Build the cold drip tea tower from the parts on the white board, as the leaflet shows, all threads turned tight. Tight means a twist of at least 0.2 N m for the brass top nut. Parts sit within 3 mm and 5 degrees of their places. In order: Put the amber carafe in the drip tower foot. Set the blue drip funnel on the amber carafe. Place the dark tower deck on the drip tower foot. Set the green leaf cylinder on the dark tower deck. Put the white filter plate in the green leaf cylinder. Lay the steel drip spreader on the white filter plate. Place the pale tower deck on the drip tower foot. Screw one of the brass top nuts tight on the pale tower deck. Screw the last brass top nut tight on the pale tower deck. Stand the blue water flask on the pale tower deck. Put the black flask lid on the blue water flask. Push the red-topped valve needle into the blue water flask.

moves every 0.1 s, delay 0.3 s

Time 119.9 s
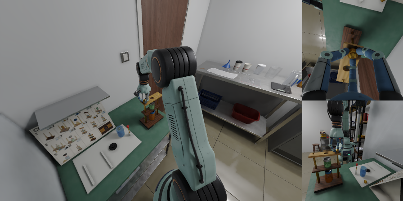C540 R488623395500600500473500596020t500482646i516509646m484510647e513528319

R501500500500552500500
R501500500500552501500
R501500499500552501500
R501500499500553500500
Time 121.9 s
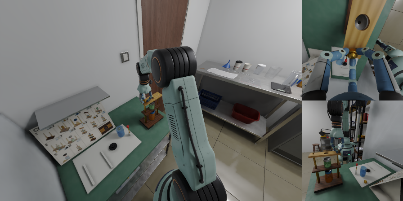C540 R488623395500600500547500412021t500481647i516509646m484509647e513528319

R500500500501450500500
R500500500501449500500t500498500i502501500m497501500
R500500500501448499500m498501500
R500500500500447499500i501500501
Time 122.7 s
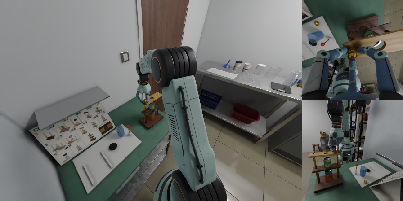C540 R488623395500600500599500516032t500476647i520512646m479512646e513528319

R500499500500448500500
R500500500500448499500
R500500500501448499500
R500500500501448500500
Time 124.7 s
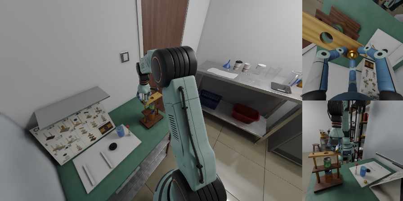C540 R488623395500600500441500419033t500476647i521512647m479512646e513528319

R500500500500470500500
R500500500500489500500
hold
hold
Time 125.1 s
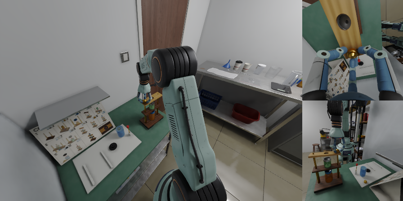C540 R488623395500600500509500400033t500476647i521512647m479512646e513528319

Rt500505500i496498500m504498500
hold
Rt500505500i496498500m504498500
Rt500501500i496498500m504498500
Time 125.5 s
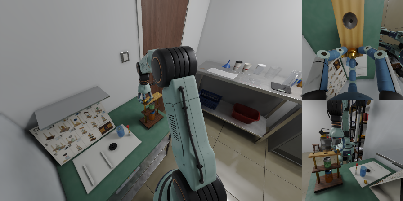C540 R488623395500600500514500401031t500477647i520511647m479512646e513528319

Ri498499500m504498500
Rt500507497i493496497m506496497
Rt500513495i487492493m513492493
Rt500513495
R500500500500504500500i487492493
R500500500500522500500t500511495
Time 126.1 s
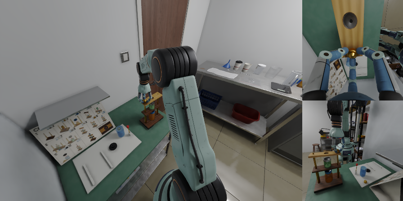C540 R488623395500600500514500401023t500480647i516509647m483510647e513528319

R500500500500541500500
R500500500499551500500
R500500500499552500500t500512494i485492491m513491492
R500500500500552500500t500513494i483491491m515489491
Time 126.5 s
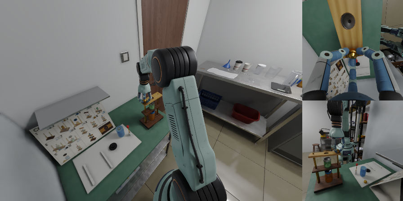C540 R488623395500600500491500400021t500482647i516509646m484510646e513528319

R500500499500552501500t500515493i481490489m517488490
R500500499499553501500m516488490
R501500500499553500500i482490489
R500499500499553500500
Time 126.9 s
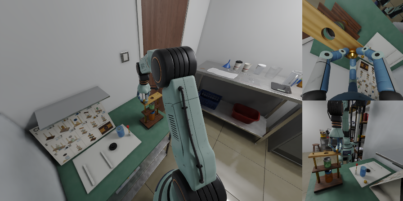C540 R488623395500600501424501435021t500482646i516509646m484510646e513528319

R500499500500553501500
R501500500500553501500
R500500500499552500500
R500500500499552500500
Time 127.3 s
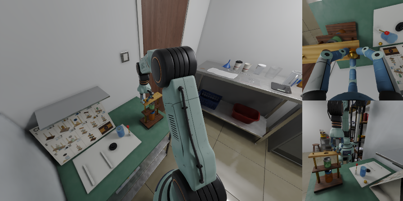C540 R488623395500600500401500510021t500482646i516509646m484510646e513528319

R500500500500552501500
R501499500500552501500
R501499500499553500500
R500500500499553500500
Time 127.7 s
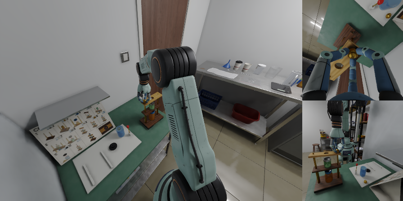C540 R488623395500600500437500578021t500482646i516509646m484510646e513528319

R500500500500552501500
R501499500500552501500
R501499500500553500500
R500500500500553500500
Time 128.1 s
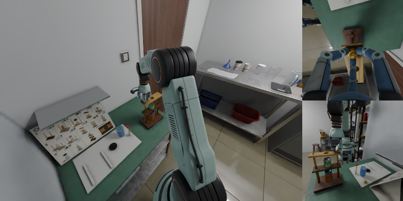C540 R488623395500600500511500599021t500482646i516509646m485510646e513528319

R500500500500553500500
R501499500499552501500t500514493i480491489m515487490
R501499500499552501500
R501500500500553500500
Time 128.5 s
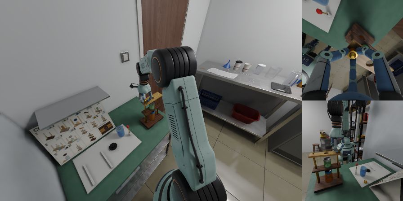C540 R488623395500600500579500562021t500482646i516509646m485510646e513528319

R500500499500553500500
R500499499500552500500
R500499500499552500500
R500500500499553500500
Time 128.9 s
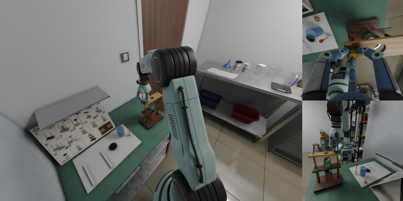C540 R488623395500600500599500488021t500481646i516509646m484509646e513528319

R500500500500549500500
R500499499500530500500
hold
R500500500500502500500t500511495i487494493m510492494
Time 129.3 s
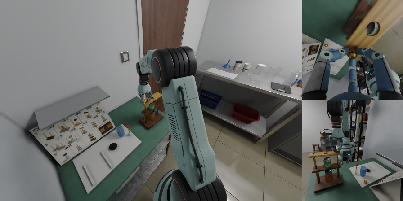C540 R488623395500600500561500421021t500481646i515509646m484509646e513528319

hold
hold
R500499500500497500500t500508497i490495496m508493496
R500499499500492500500t500503499i497498499m503498499
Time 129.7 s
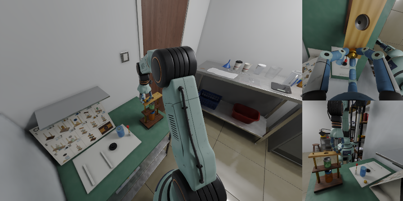C540 R488623395500600500546500411021t500481646i515509646m483509646e513528319

R500500499500475500500t500499500i501500500m499501500
R500500500500458500500t500497500i503501500m498502500
R500500500500450500500t500497499i503502499m497502499
R500500500501448500500m498502500
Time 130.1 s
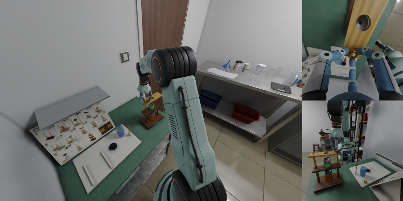C540 R488623395500600500555500417023t500480647i516510647m483509646e513528319

R500500500501447500500t500498500i502501500
R500500500501447499500
R500500500500448499500i502501500
R500500500500449500500t500499500i501500500m499500500
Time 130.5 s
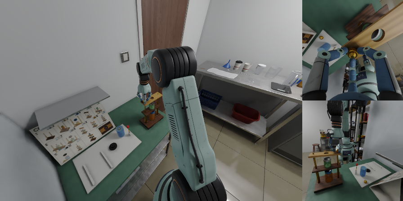C540 R488623395500600500597500477030t500477646i519512646m480511646e513528319

R500500500500448500500
R500500500501448500500
R500500500501448500500
R500499500500448500500
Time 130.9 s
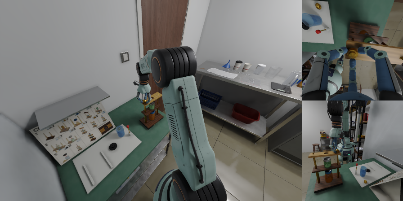C540 R488623395500600500585500552032t500476647i521512646m479512646e513528319

R500500500500449499500
R500500500501448499500m500501500
R500500500501447500500
R500500500500448500500
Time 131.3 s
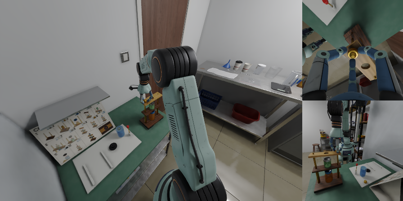C540 R488623395500600500524500597032t500475647i521512646m479512646e513528319

R500500500500449499500
R500500500501448499500
R500500500501448500500
R500500500500448500500
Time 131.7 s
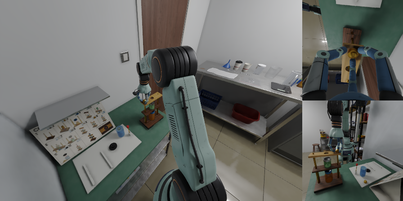C540 R488623395500600500448500585033t500475647i521512646m479513646e513528319

R500500500500448499500
R500500500500448499500
R500500500501448500500
R500500500501447500500
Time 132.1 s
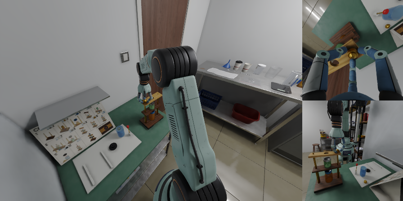C540 R488623395500600500403500524033t500475647i521512646m479513646e513528319

R500500500501448499500
R500500500500449499500
R500500500500448500500
R500500500500447500500
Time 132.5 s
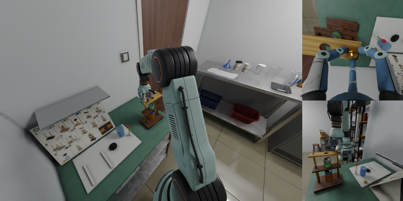C540 R488623395500600500415500447033t500475647i521512646m479513646e513528319

R500500500501449500500
R500500500501452500500
R500499500500470500500
R500500500500489500500
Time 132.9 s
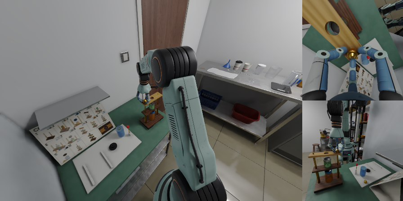C540 R488623395500600500477500403033t500475647i521512646m479513646e513528319

hold
R500500500
Rt500505500i497498500m503498500
hold
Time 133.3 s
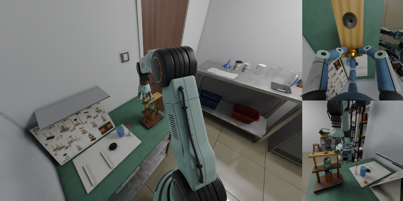C540 R488623395500600500514500401033t500475647i521512646m479513646e513528319

Rt500505500i497498500m504498500
Ri497498500m504498500
Rt500499500i497498501m504498501
Rt500501500i500501500m500499500
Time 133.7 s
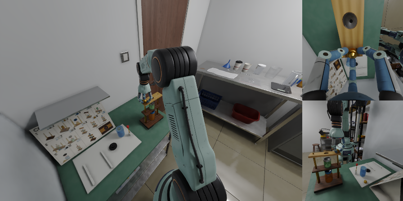C540 R488623395500600500513500401026t500480647i518510646m482511646e513528319

Rt500507497i494497496m507496496
Rt500514494i487492492m514492492
R500500500500504500500t500517492i482490490m518489489
R500500500500522500500t500515493
R500499500500541500500
R500499500499551500500
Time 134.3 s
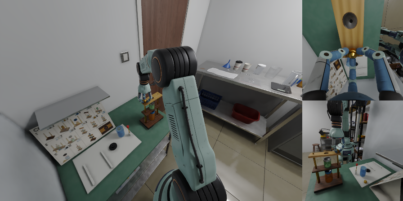C540 R488623395500600500513500401021t500481646i516509645m484510646e513528319

R500500500499552500500
R501500500500552500500
R500499499500553500500
R500499499499552501500
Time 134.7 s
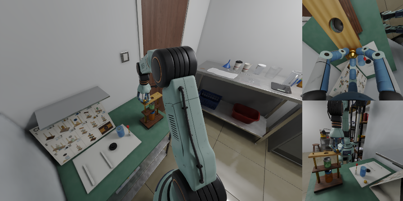C540 R488623395500600500454500411021t500482646i516509645m484510646e513528319

R500500500499552501500
R500499500499553500500
R500499500500553500500
R501500500500552501500
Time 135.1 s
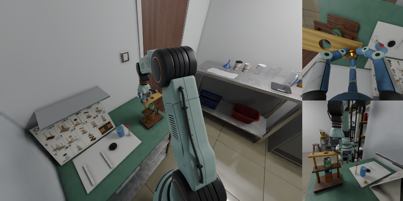C540 R488623395500600500404500471021t500482646i516509645m484510646e513528319

R501500500500552501500
R500499500499552500500
R500499500499553500500
R500500500500552501500
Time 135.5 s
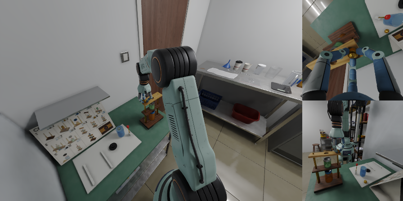C540 R488623395500600500412500547021t500482646i516509646m485510646e513528319

R500500500500552501500
R501499500499552501500
R501499500499552500500
R500500500500553500500
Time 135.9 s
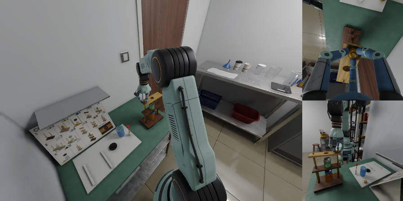C540 R488623395500600500472500596021t500482646i516509646m485510646e513528319

R500500500500553500500
R500499500500553501500m515487490
R500500500500553501500
R501500500499553500500
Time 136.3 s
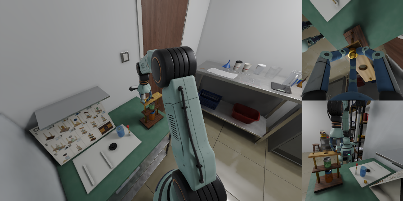C540 R488623395500600500548500588021t500482646i516509646m485510646e513528319

R501499500499553500500
R500499500500552500500
R500500499500552500500
R500500500500552501500
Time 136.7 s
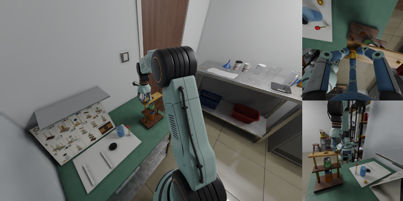C540 R488623395500600500596500527021t500482646i516509646m485509646e513528319

R500499500499552501500
R501499500499553500500
R500500500500548500500
R500500499500530500500
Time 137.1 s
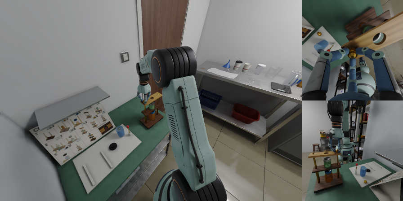C540 R488623395500600500587501450021t500482646i516509646m484509646e513528319

hold
hold
R500499500500500500500
hold
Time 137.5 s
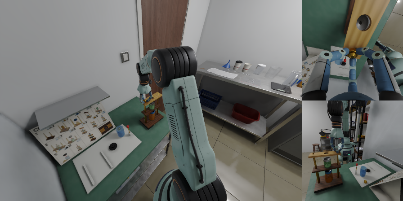C540 R488623395500600500547500412021t500481646i516509646m484509646e513528319

Rt500511495i487493493m512492493
R500499500500498500500t500504498i495498498m504497498
R500500500500492500500t500499500i501500500m499500500
R500500500500474500500t500497500i503501500m498501500
R500500500500456500500t500496500i503501500m497502500
R500500500501449500500
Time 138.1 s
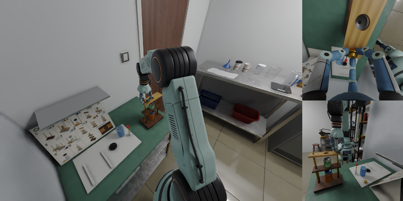C540 R488623395500600500549500413022t500481646i516509646m483510646e513528319

R500500500501447500500m499501500
R500500499501447499500t500499500i502501500m499501500
R500500500500446499500
R500500500500447500500m499501500
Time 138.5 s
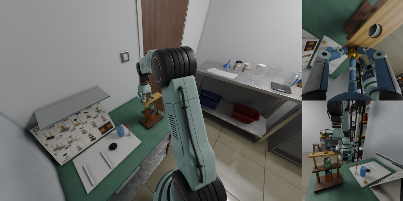C540 R488623395500600500591501459029t500477647i519510646m480511646e513528319

R500500500500447500500i501501500
R500500500501447500500
R500500500501447500500
R500500500500447499500
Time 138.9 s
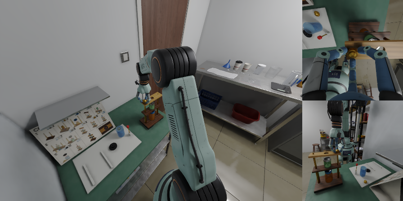C540 R488623395500600500592500538032t500476647i521511646m480512646e513528319

R500500500500447499500
R500500500500447500500
R500500500501447500500
R500500500501447500500
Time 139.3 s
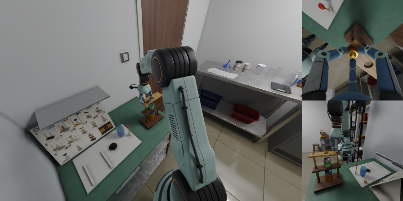C540 R488623395500600500537500593032t500476647i521512646m479512646e513528319

R500500500500446500500
R500500500500448499500
R500500500501447499500
R500500500501446500500
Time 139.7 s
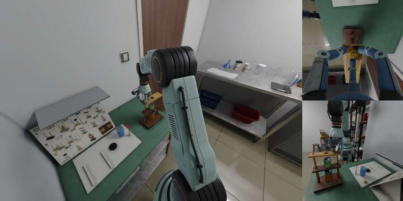C540 R488623395500600500458500591032t500476647i521512646m479512646e513528319

R500500500500446500500
R500500500500447499500
R500500500501447499500
R500500500501447500500
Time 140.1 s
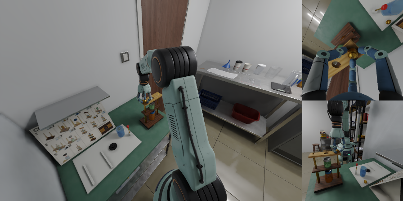C540 R488623395500600500406499533032t500476647i521512646m479512646e513528319

R500500500500451500500
R500500500500469500500
R500500500500489500500
hold
